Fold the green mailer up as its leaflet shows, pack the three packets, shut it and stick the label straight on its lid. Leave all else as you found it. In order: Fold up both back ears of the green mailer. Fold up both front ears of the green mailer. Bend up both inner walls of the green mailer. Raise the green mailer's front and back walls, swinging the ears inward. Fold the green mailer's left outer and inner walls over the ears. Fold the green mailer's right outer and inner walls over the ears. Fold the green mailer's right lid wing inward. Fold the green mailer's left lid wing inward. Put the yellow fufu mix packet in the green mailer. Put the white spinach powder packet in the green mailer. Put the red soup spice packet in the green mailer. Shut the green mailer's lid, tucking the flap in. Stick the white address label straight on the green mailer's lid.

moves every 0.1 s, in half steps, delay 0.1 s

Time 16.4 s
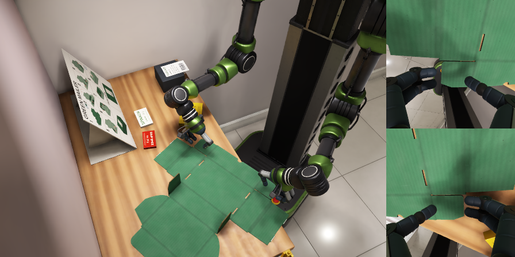C551 R499776453514598487425519564046t500468629i512531631m488531631e543726528 L566776401485598512425481564046t500532629i512469631m488469631e630726458

hold
hold
hold
R504516501 L501516504
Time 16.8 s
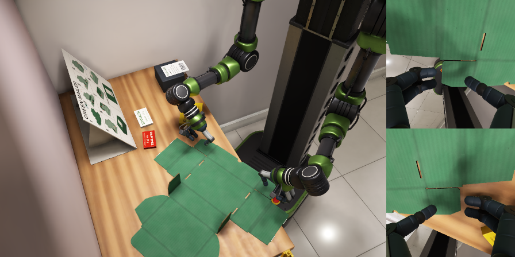C551 R501777457515598488425519564046t500468629i512531631m488531631e545726531 L566777401485598513425481564046t500532629i512469631m488469631e630726458

R505530497 L498530508500498500500
R507532496 L496532509
R510522492 L491522510
R515510490 L488510513
